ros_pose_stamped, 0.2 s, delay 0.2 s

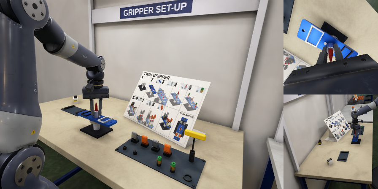R 423 113 95, 0 0 -100, -76 65 0, 23. Base. Camera -42 -423 373, 82 51 -26, 54 -84 5
pose: {position: {x: 0.4231, y: 0.1132, z: 0.0947}, orientation: {x: -0.419, y: 0.908, z: 0.002, w: 0.000}}
gripper: {position: 0.0231}
base: {forward: 0.0000, left: 0.0000, turn_left: 0.000}

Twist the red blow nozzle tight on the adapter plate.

pose: {position: {x: 0.4227, y: 0.1126, z: 0.0945}, orientation: {x: -0.250, y: 0.968, z: 0.002, w: -0.003}}
gripper: {position: 0.0000}
base: {forward: -0.0001, left: 0.0000, turn_left: 0.000}
